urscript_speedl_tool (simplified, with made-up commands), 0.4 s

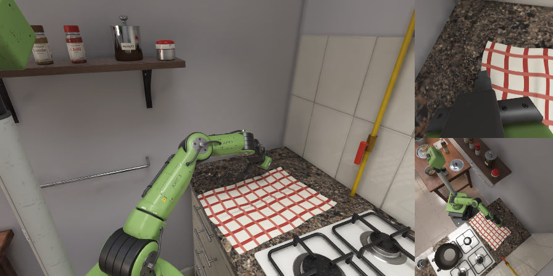R 259 562 846, 45 74 50, 75 0 -67, 0. Camera 1518, 0 43 90, 100 0 0

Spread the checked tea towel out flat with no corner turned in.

speedl(in_tool([-0.031, 0.006, 0.052, -0.01, 0.03, 0.00]), a=5)
rq_move(255)
